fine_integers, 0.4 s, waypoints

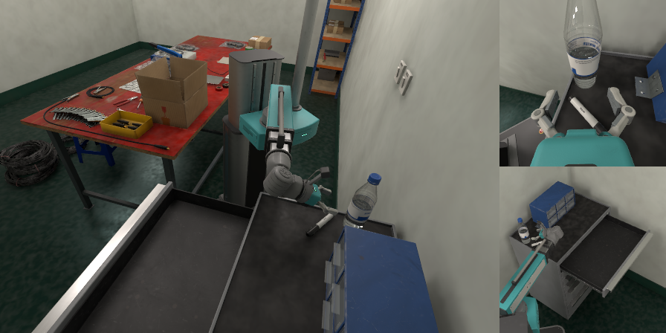R 589 -152 208, 45 80 -39, 87 -49 0, 70. Camera 925 -670 774, -66 41 -63, 48 87 6
58872,-15244,20785,-19272,-11330,-12758,6982

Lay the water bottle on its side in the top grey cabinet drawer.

58888,-15249,19850,-19257,-11318,-12772,6983
